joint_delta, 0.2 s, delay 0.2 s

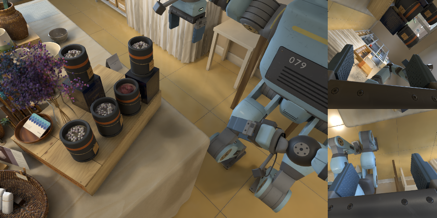R joints 134 75 -104 131 -63 104 58, 367 -368 1145, 1 -1 -100, 0 -100 1, 94. L joints 92 31 -105 126 36 -13 -7, 422 -62 980, 10 -92 -37, 56 -25 79, 94. Torso joints 208. Camera 841 47 1515, -43 -46 -78, -75 67 2

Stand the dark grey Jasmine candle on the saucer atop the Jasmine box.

R499501501502504500502500
